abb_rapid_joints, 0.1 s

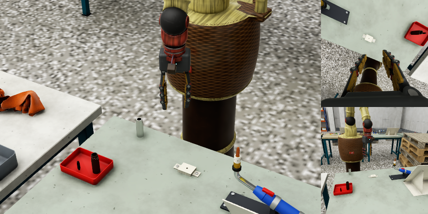R joints -19 15 35 97 1 32 169, 527 171 249, 1 1 -100, 49 -87 0, 55. Torso joints 455. Base. Camera 1686 933 1209, -67 -47 -58, -56 83 -3
MoveAbsJ [-18.7,15.5,34.6,97.1,0.7,32.1,169.0], vmax, fine, tool0;
g_MoveTo 54.8;
Set_torso [455.2];
Set_base [0.0,0.0,0.0];

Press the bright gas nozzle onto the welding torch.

MoveAbsJ [-13.3,14.1,36.7,100.2,0.4,28.8,168.3], vmax, fine, tool0;
